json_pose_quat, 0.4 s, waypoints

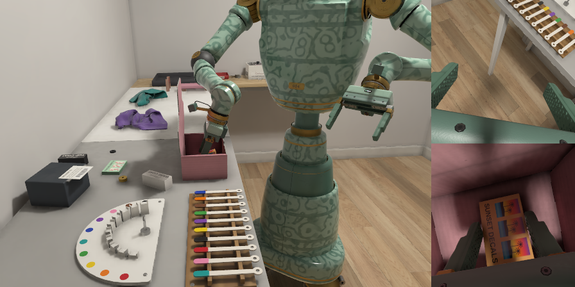R 504 -172 38, 22 -31 -93, -80 -60 1, 55. L 452 268 185, 75 -15 -64, -18 -98 2, 110. Base. Camera 1296 428 468, -76 -53 -37, -56 83 -2
{"right": {"position": [0.504, -0.172, 0.038], "rotation": [0.090, 0.878, -0.438, 0.172], "gripper": 0.055}, "left": {"position": [0.452, 0.268, 0.185], "rotation": [0.047, 0.903, -0.079, 0.419], "gripper": 0.110}, "base": [0.000, 0.000, 0.000]}

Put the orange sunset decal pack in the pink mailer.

{"right": {"position": [0.501, -0.168, 0.023], "rotation": [0.089, 0.878, -0.438, 0.172], "gripper": 0.052}}
